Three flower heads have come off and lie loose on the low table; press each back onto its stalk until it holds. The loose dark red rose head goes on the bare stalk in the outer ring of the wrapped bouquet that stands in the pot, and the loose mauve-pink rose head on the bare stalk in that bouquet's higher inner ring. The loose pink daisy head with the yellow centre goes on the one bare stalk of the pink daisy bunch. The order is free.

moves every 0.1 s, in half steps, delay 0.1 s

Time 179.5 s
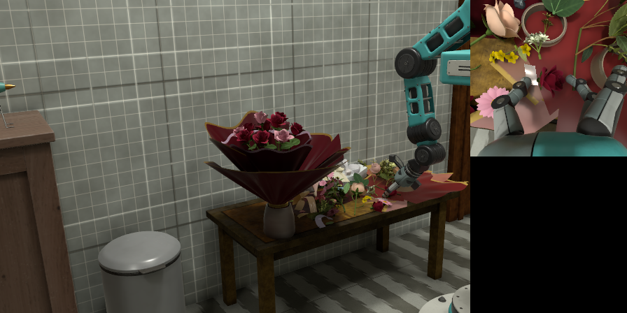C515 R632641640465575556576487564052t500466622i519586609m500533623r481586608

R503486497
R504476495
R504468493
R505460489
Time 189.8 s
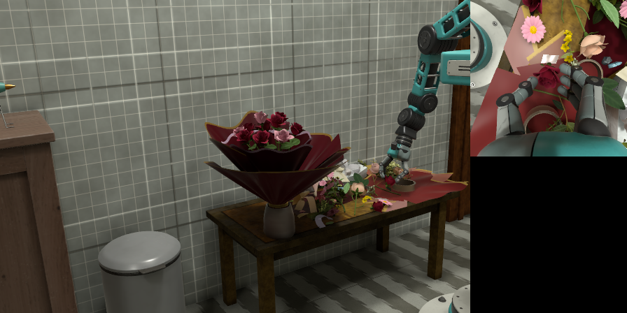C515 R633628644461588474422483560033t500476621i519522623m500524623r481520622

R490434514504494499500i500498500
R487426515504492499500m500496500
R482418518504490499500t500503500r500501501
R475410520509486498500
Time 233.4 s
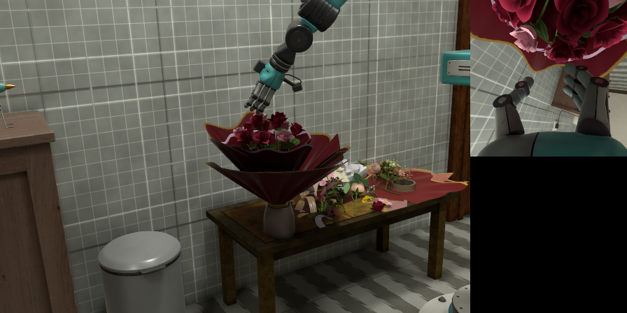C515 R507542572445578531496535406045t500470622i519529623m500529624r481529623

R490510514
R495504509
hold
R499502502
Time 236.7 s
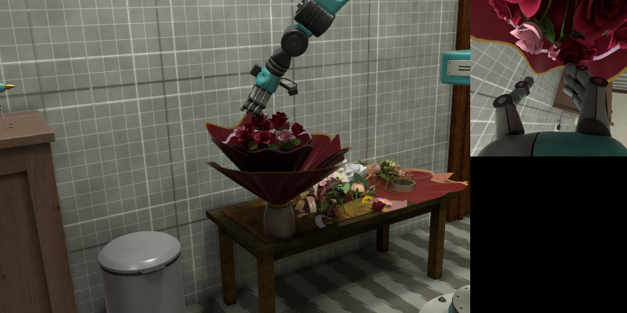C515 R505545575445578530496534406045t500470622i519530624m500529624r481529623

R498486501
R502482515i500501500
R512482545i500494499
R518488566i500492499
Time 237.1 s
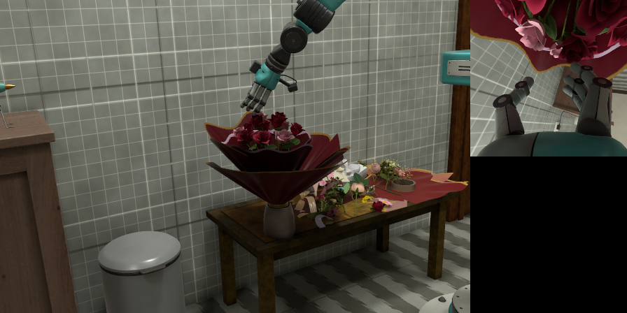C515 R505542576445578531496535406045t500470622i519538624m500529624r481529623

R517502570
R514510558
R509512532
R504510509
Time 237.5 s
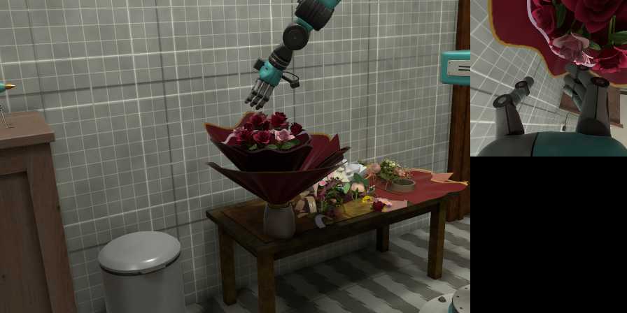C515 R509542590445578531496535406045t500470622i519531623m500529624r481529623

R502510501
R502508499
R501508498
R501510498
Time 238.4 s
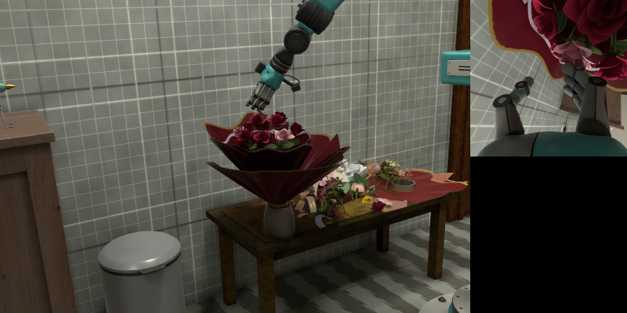C515 R509544591445578531496534406045t500470622i519525622m500529624r481529623

Ri500509501
hold
R502510501i500509502
Ri500510502
hold
Ri500510502
R504506501i500510501
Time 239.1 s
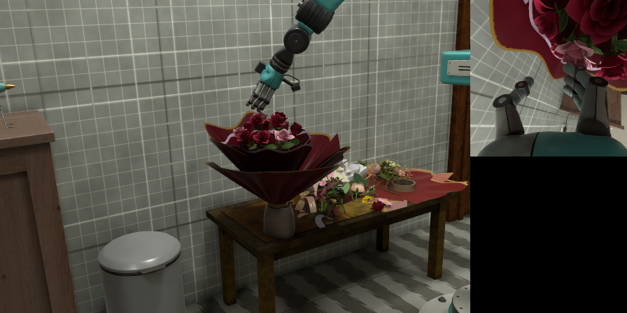C515 R509544591445578530496534406045t500470622i519528623m500529624r481529623

R503496503i500511501
R502484507
R504474507
R509466511i500497500
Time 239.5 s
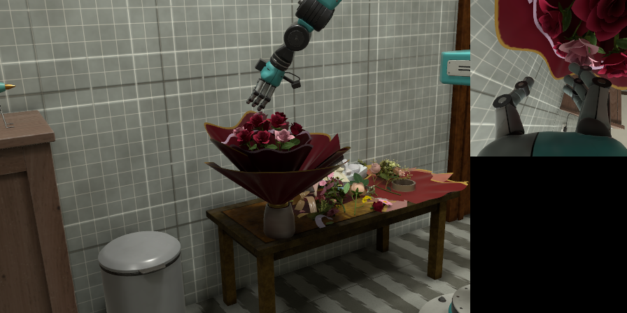C515 R510541592445578531496534406045t500470622i519537624m500529624r481529623

R517466513i500493499
R525464516498502499500
R535468516498504499500i500495499
R546470522496506499500
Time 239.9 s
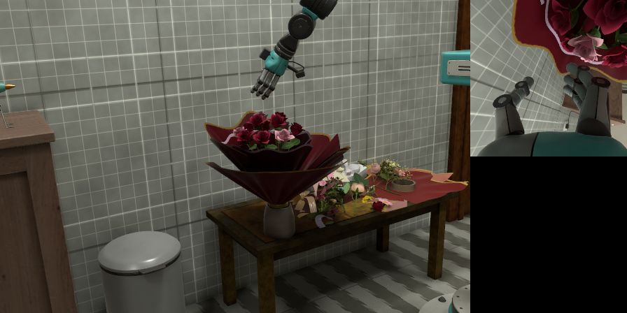C515 R514534595445578531495534406045t500470622i519532623m500529624r481529623

R555474526494508500500
R563476533491510502500
R570484537487514500500
R576490541484520499500
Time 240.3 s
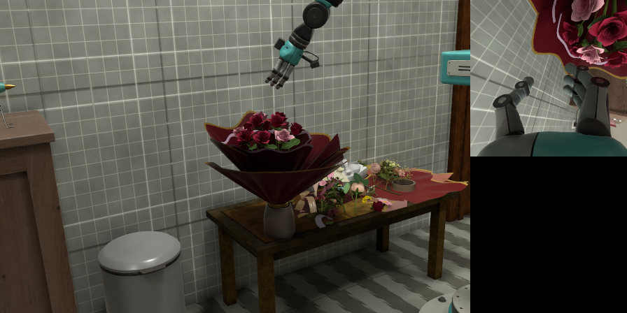C515 R527528602447579530489529405045t500470622i519530623m500529624r481529623

R580496548477526502500
R581506557472532502500
R583516564468538501500
R583524564464542502500
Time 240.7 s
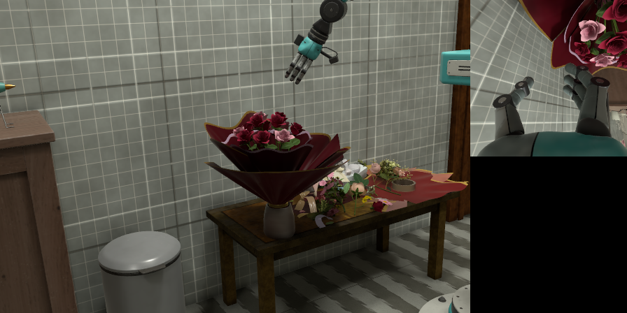C515 R545529613452584526468511406045t500470622i519530623m500529624r481529623

R587534565460548501500
R593548560456552500500
R598562556454554499500
R604572545451556498500
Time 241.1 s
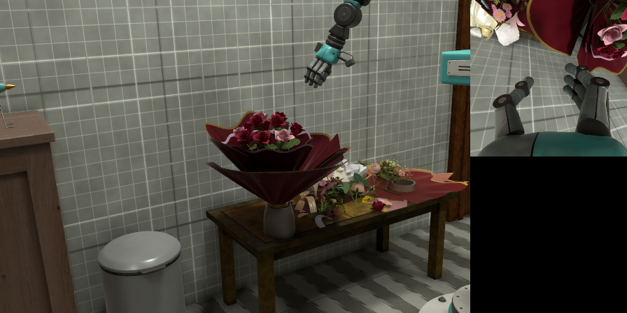C515 R565538627460590515435483426045t500470622i519530623m500529624r481529623

R609584532447558497500
R610592515445560495500
R606594500445558495500
R600596487445554495500
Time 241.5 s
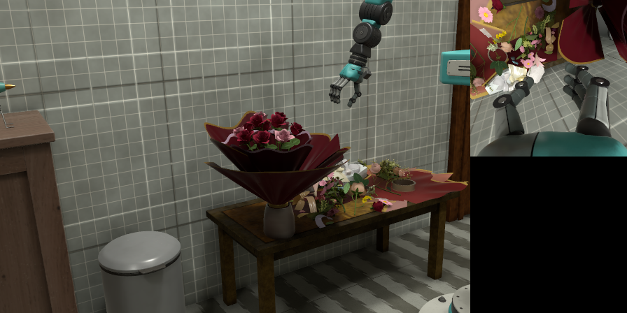C515 R590557632466594494410465474045t500470622i519530623m500529624r481529623

R588596478450550494500
R575594470454546495500
R564596467457540496500
R549596468464534496500
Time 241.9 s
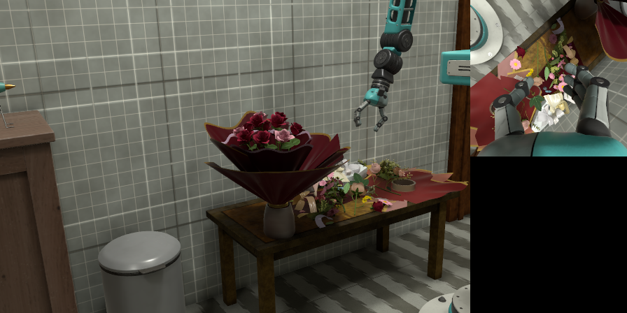C515 R608578627463589472408469522045t500469622i519530623m500529624r481529623

R533592472471528498500
R524594476477522500500
R517592478484516499500
R510588480488510499500
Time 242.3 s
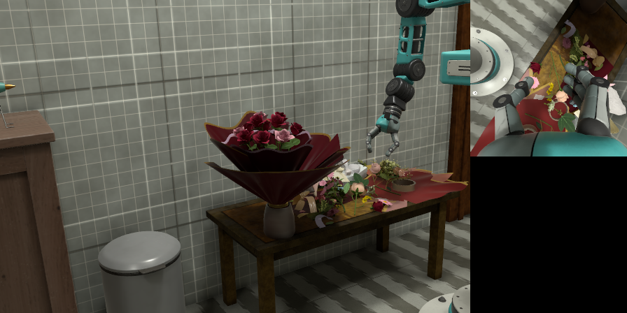C515 R615599621458582462414477546045t500470622i519530623m500529624r481529623

R505586483492508500500
R501578484496506501500
R498572485496504499500
R498564487
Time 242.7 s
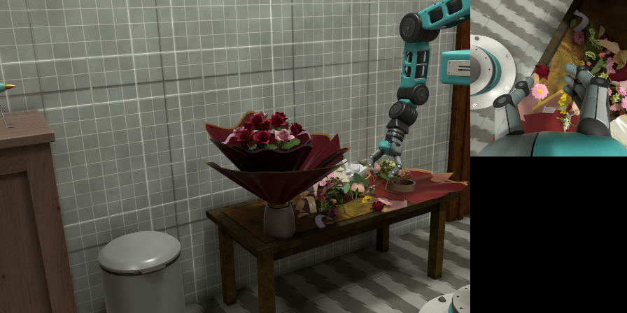C515 R616617617457580459416481552045t500470622i519530623m500529624r481529623

R498558487
R495548488
R495540490
R496530493
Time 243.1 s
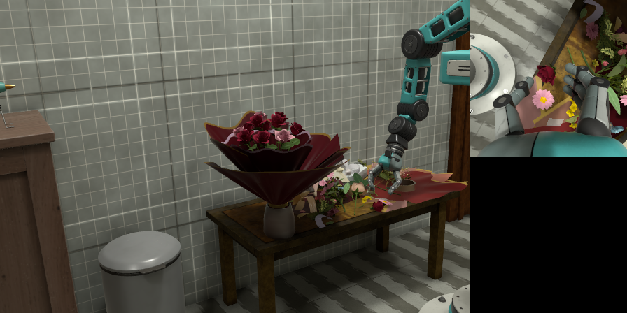C515 R615629614457580459416482552045t500470622i519530623m500529624r481529623

R499514498
hold
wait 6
R500502500r500501500
R498506499t500496499i500503500m500504499r500504500
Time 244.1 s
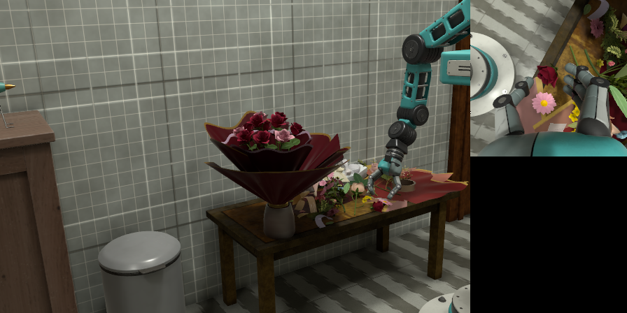C515 R615632614457580459417482552045t500470622i519530623m500529624r481529623

R497512497501502498500t500494499i500505500m500505499r500506500
R493516496501504496500t500495500m500505500
R491520495504504495500m500503500r500503500
R491524495504504495500
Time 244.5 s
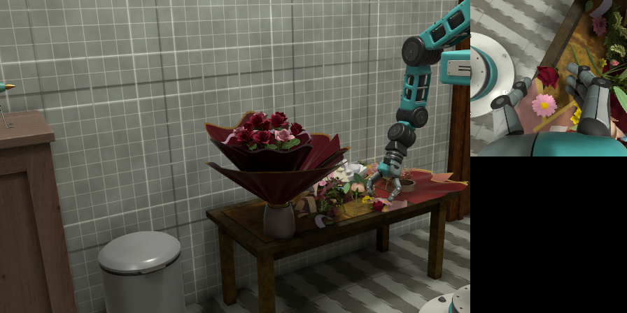C515 R614635613457581460417483553053t500466621i519534623m500533623r481533623

R493522496
R493518496501500498500
R495514496501500498500
R499510498
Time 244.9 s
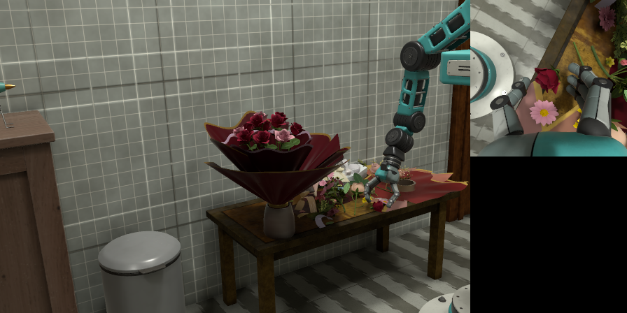C515 R612639612459583462417484554055t500464622i519535623m500535623r481534623

R498506499
hold
R500502500
hold
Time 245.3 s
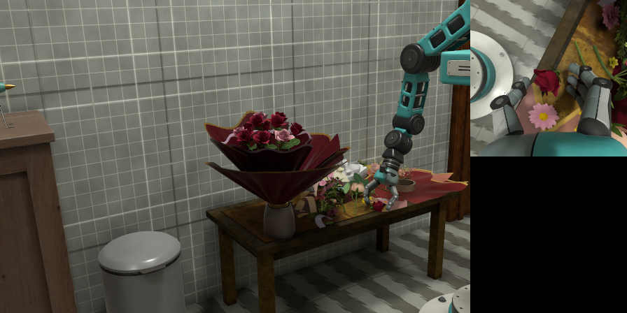C515 R612641612459583462417484554056t500464622i519535623m500535623r481534623

R500500500
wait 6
Rt500501500i500499500m500499500r500499500
Rt500505500i500495500m500495500r500495500
Rt500508500i500492500m500492500r500492500
Rm500493500r500493500
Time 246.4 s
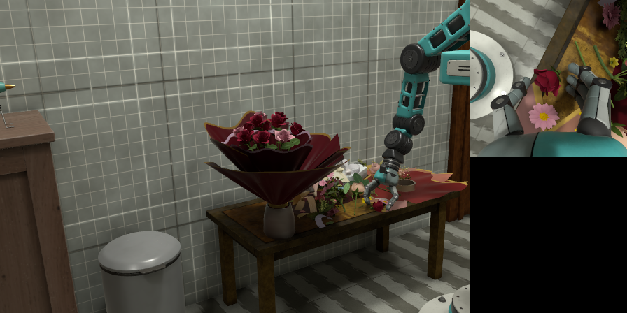C515 R612641612459583462417484554052t500466622i519533623m500533623r481532623

Rt500504499i500498500m500498500r500498500
Rt500501500i500499500m500499500r500499500
Rt500503500i500497500m500497500r500497500
Rt500501500i500499500m500499500r500499500
Rt500506499i500498500m500497500r500497500
Rt500502500i500498500
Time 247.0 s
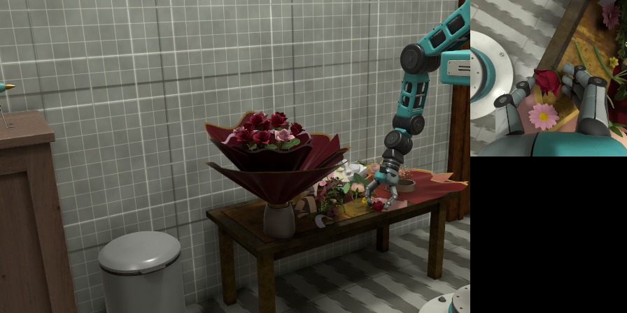C515 R612641612459583462417484554040t500472622i519527623m500527623r481527623

Ri500499500m500499500r500499500
Rt500504500i500497500m500497500r500497500
Rt500509498i500496499m500495499r500496499
Rt500510498i500495499m500494499r500495499
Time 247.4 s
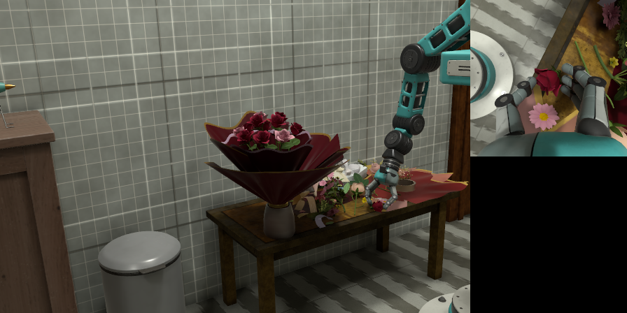C515 R612641612459583462417484554036t500474622i519525623m500526623r481525623

Rt500510498i500495499m500493499r500495499
Rt500506499
Rt500503499i500499500m500494499r500498500
Rt500501500m500495499r500499500
Ri500501501r500500501
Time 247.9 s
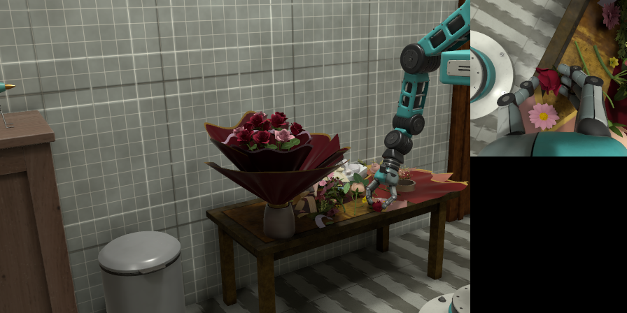C515 R612641612459583462417484554032t500478621i519520622m500525623r481521622

R500498500t500499500i500502501m500496499r500501500
R500488500m500497500
R500476500502500499500r500501500
R504470501504502495500i500501500m500499500
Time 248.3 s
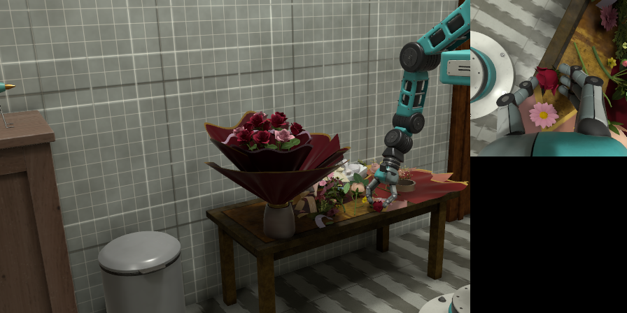C515 R612639612459583462418484554031t500477621i519522623m500523623r481521623

R508470500505502491500t500498500i500502500m500501500r500502500
R513476500506500485500m500501500
R517480499509500482500
R525486501515500477500
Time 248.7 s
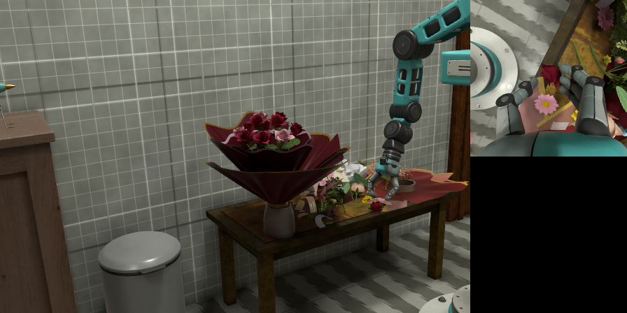C515 R614633612466588467417489554032t500476621i519523623m500523623r481523623

R530490503518500474500
R536492506522498473500
R538494511527496472500
R537494515529496473500
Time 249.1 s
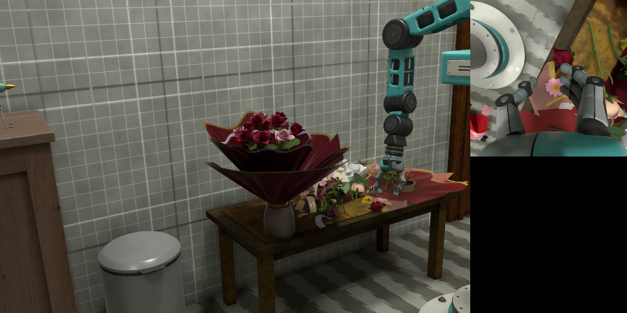C515 R622631613484597481415496553033t500475621i519524623m500523623r481523623

R536494519531494474500
R533496524530492477500
R530498527531490480500
R525502530533488480500
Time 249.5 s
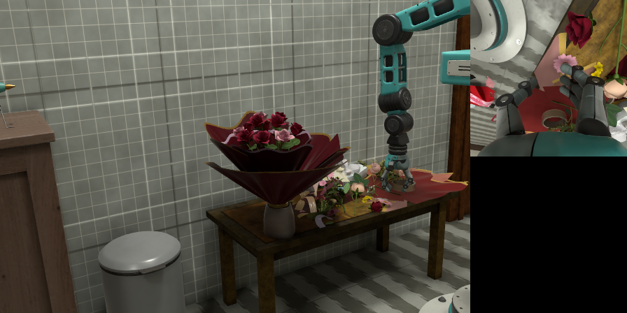C515 R630630619502600503412500548033t500475621i519524623m500523623r481523623

R519504535534486483500
R512502537536484485500
R506502537536482485500
R498504535534482489500
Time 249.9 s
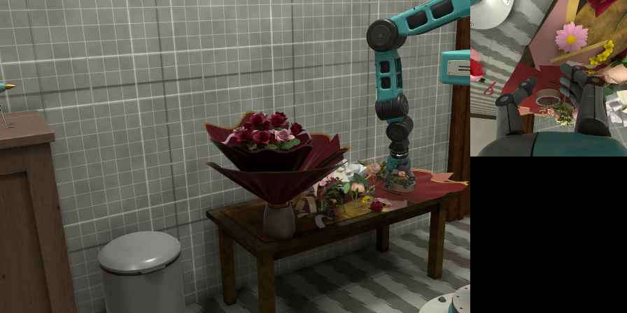C515 R634630627512595530407499537033t500475621i519524623m500523623r481523623

R493504531533482493500
R490506526529484494500
R490510520524486495500
R492514514518488497500
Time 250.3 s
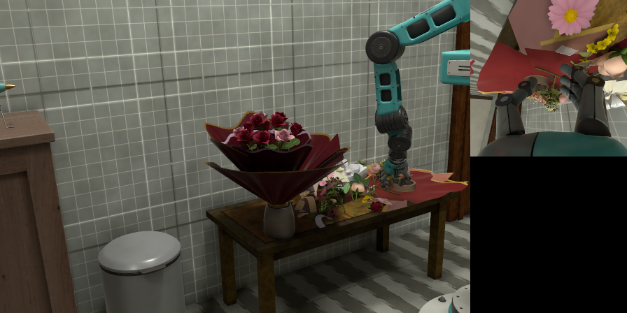C515 R632631634511584552403498525033t500475621i519524623m500523623r481523623

R493518510513492500500
R496520505508496500500
R499518502504498499500
R500512500
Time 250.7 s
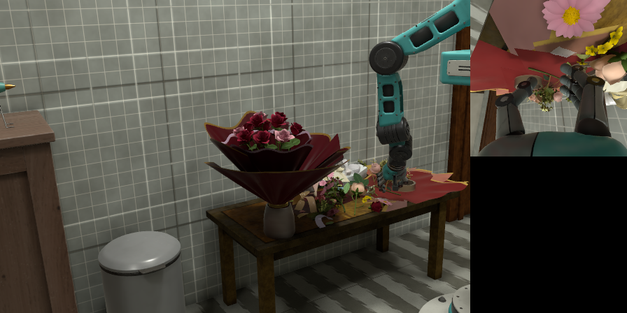C515 R630635636509580560402496519033t500475621i519524623m500523623r481523623

hold
hold
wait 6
R500492500498500499500t500496500i500503500m500504500r500504500
R502484501t500493500i500507500m500507500r500507500
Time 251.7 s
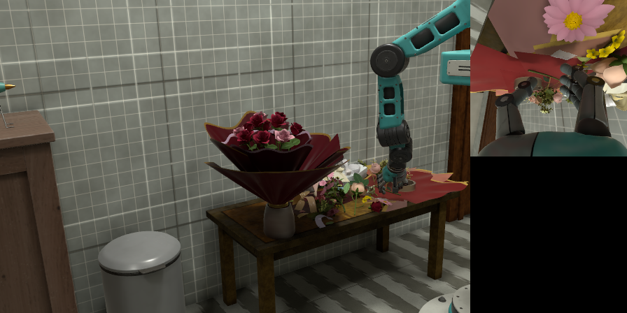C515 R630636636509579560402497519033t500475621i519524623m500523623r481523623

R502480499496504501500t500490500i500510500m500510500r500510500
R506482495491508502500t500491500i500509500m500509500r500509500
R512484489485510500500
R515488484479514500500
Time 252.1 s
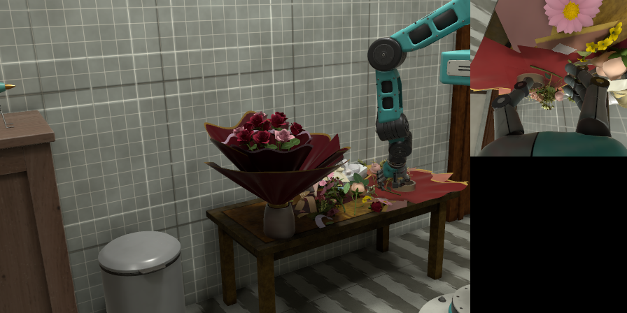C515 R631632636510582557403497522049t500468621i519532623m500532623r481532623

R515494477470518504500
R513498470465520506500
R507502462457524510500
R498504456452524515500
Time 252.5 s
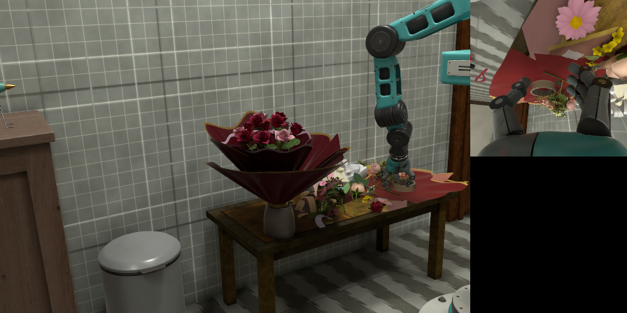C515 R635631630514592537406501535055t500465621i519534623m500535623r481535623

R482502455448522522500
R468498459448518529500
R455490468450514535500
R448484479453510540500
